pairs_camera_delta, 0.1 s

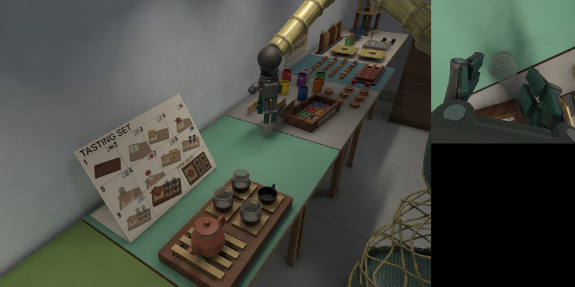R 205 -115 1271, 4 83 56, -17 -54 82, 71. Camera 1460, -4 -83 -56

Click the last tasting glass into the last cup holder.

position x=+0 y=+4 z=+2 rotation rx=+0.1 ry=-0.1 rz=+0.0
